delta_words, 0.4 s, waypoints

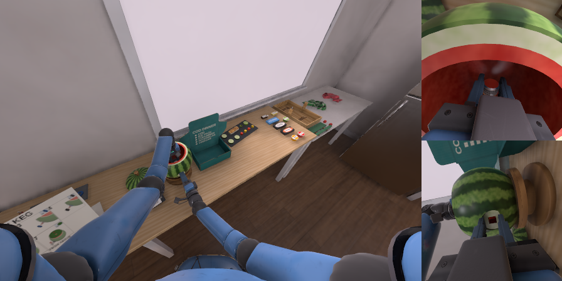R -174 762 444, -52 -1 86, -1 100 0, 28. L -237 751 551, 2 100 -3, 86 0 51, 32. Base. Camera 903, 0 72 70, 100 0 0

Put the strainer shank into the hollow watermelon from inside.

R up 1 away 1 open 1 L right 14 down 10 near 23 tipnear 1 tipright 1 close 13
